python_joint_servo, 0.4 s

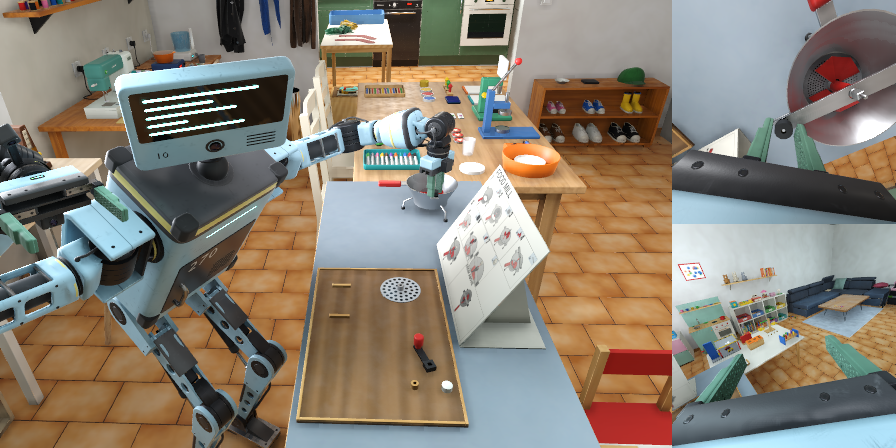R joints 93 93 18 133 84 -91 -139, 340 -418 492, 98 -13 -17, -12 -99 9, 110. L joints 99 84 -50 86 -94 105 168, 441 604 121, 1 0 -100, 22 97 0, 30. Torso joints 303. Base. Camera 941 -700 823, -48 71 -51, 84 54 -3
right.servo_j([1.619, 1.619, 0.312, 2.329, 1.470, -1.588, -2.433])
right.gripper.move(0.110)
left.servo_j([1.734, 1.463, -0.880, 1.508, -1.635, 1.829, 2.937])
left.gripper.move(0.030)
torso.move(0.303)
base.move(0.000, 0.000, 0.000)

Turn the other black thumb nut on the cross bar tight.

left.servo_j([1.734, 1.463, -0.880, 1.508, -1.634, 1.829, 2.929])
left.gripper.move(0.018)
